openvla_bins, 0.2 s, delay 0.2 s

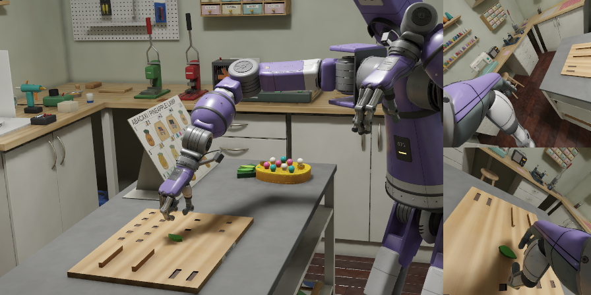R -117 193 1787, 5 96 26, -68 22 -70, 19, tips 17 23 106, 17 71 108, 6 44 74, -10 40 66. L 321 -52 1362, 4 97 25, 80 -18 57, 96, tips 15 12 123, 21 -106 124, 4 -106 125, -13 -107 122. Base. Camera 1569, -4 -96 -26

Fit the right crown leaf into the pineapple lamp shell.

127 132 127 128 128 128 53 128 128 128 128 128 128 128 128 128 128 128 128 128 128 128 128 128 128 255 128 128 128 128 128 128 128 128 128 128 128 128 128 128 128
